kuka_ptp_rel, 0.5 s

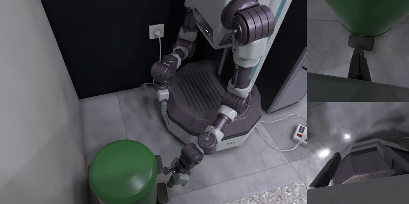R joints 3 0 -48 107 5 -109 43, 306 28 245, 0 0 -100, 0 -100 0, 104. L joints -10 -1 33 85 -18 -48 -26, 376 394 103, 45 13 -88, -14 -97 -22, 0. Torso joints 259. Camera 538 751 1157, -17 -62 -76, -96 27 -1

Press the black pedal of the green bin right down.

L: PTP_REL {A1 5.55, A2 2.50, A3 -3.42, A4 -13.63, A5 5.50, A6 7.28, A7 -2.95}
